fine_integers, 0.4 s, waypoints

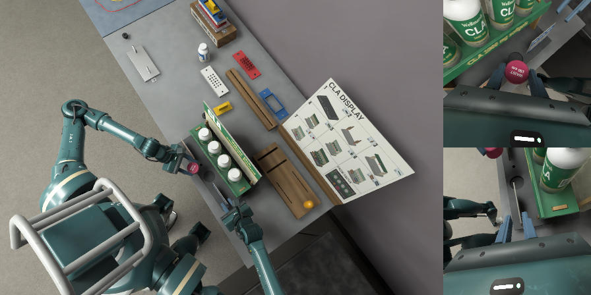R 324 -180 943, 20 61 -76, 95 -31 0, 22. L 359 27 943, 22 -65 -72, -95 -32 0, 48. Base. Camera 259 -211 2005, 22 17 -96, 59 -81 -1
32421,-17991,94346,-21271,-15368,-7764,2216,35903,2742,94325,20884,-14991,8307,4794,0,0,0

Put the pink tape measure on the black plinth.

32430,-17992,94341,-21263,-15362,-7766,2216,37403,-3070,90213,22701,-13388,8640,3798,8,1,-1
